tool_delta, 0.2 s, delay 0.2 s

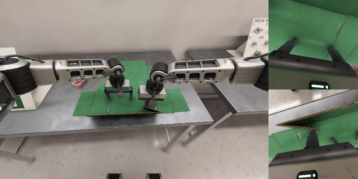R 62 441 290, -13 99 0, -99 -13 -4, 0. L -79 463 353, 0 100 2, -100 0 -3, 109. Base. Head 0 48. Camera 478, 0 74 67, 100 0 0

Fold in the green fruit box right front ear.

R430472489507497500501 L505502518497502501501 B500500500
